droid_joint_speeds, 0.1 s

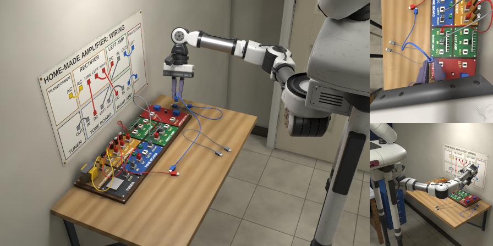R joints 68 87 -81 80 112 -98 -87, 743 -189 157, -9 42 -90, 97 22 0, 13. Torso joints 679. Base. Camera 150 935 959, 36 -72 -59, -90 -43 -3

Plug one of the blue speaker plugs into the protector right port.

[-0.06, -0.40, -0.05, -0.53, 0.03, 0.25, -0.07, 1.00, 0.009, 0.000, 0.000, 0.00]
